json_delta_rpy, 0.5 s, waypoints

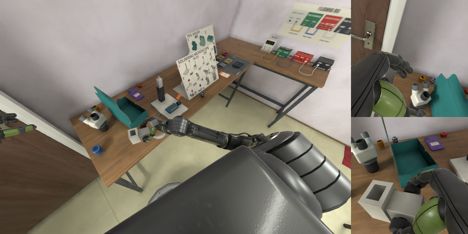R 420 -46 142, 11 67 -74, 99 -17 0, 82, tips 14 0 124, 24 97 125, 6 97 125, -10 42 56, -22 42 51. L 470 264 387, 52 -64 -57, -78 -63 0, 68, tips 15 -5 125, 24 -88 126, 6 -88 125, -10 -40 65, -21 -39 59. Base. Head -29 53. Camera 87 -35 665, 53 -30 -80, -49 -87 0

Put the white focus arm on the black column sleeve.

{"right": {"position": {"x": 62.0, "y": -99.0, "z": 74.8}, "rotation": {"roll": -0.1, "pitch": 0.2, "yaw": -23.8}, "grip": 0.70, "thumb": {"thumb_x": 4.2, "thumb_y": 38.2, "thumb_z": -3.1}, "index": {"index_x": -0.8, "index_y": -20.9, "index_z": 1.0}, "middle": {"middle_x": -0.2, "middle_y": -19.1, "middle_z": -1.1}, "ring": {"ring_x": 0.2, "ring_y": -0.1, "ring_z": 0.2}, "little": {"little_x": 0.4, "little_y": 0.0, "little_z": -0.1}}, "left": {"position": {"x": 0.0, "y": -0.2, "z": -0.1}, "rotation": {"roll": 0.1, "pitch": 0.1, "yaw": 0.0}, "thumb": {"thumb_x": 0.1, "thumb_y": -0.1, "thumb_z": 0.0}, "index": {"index_x": -0.1, "index_y": -0.5, "index_z": -0.1}, "middle": {"middle_x": 0.0, "middle_y": -0.7, "middle_z": 0.0}, "ring": {"ring_x": 0.0, "ring_y": 0.0, "ring_z": -0.2}, "little": {"little_x": 0.5, "little_y": 0.1, "little_z": -0.7}}, "base": {"forward": -0.1, "left": 0.0, "turn_left": 0.0}}
